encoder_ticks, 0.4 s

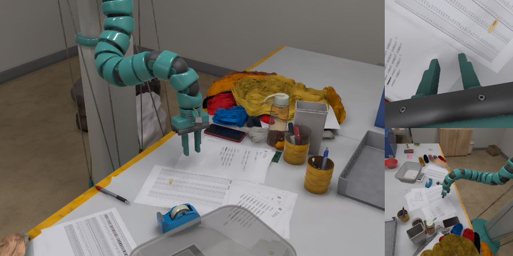R joints 2 5 27 27 55 -37 37, 561 -323 834, 10 -5 -99, -42 -91 0, 31. Torso joints 754. Camera 1215 -1291 1586, -49 72 -50, 82 57 2
2075,2108,2355,2356,2674,1628,2469,31,754

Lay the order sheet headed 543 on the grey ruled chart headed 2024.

2035,2110,2392,2347,2733,1605,2492,31,755
